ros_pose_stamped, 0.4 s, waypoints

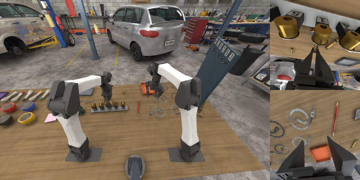R 404 -141 131, 5 4 -100, -1 100 4, 75. L 438 218 68, 38 3 -92, -8 100 0, 11. Camera -77 0 651, 73 0 -68, 0 -100 0
right_pose: {position: {x: 0.4036, y: -0.1406, z: 0.1306}, orientation: {x: -0.004, y: 0.999, z: 0.019, w: 0.025}}
right_gripper: {position: 0.0750}
left_pose: {position: {x: 0.4380, y: 0.2183, z: 0.0678}, orientation: {x: -0.039, y: 0.980, z: 0.008, w: 0.196}}
left_gripper: {position: 0.0115}

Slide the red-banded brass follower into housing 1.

right_pose: {position: {x: 0.4037, y: -0.1404, z: 0.1311}, orientation: {x: -0.004, y: 0.999, z: 0.019, w: 0.025}}
left_pose: {position: {x: 0.4195, y: 0.2169, z: 0.0684}, orientation: {x: -0.039, y: 0.980, z: 0.008, w: 0.196}}
left_gripper: {position: 0.0015}
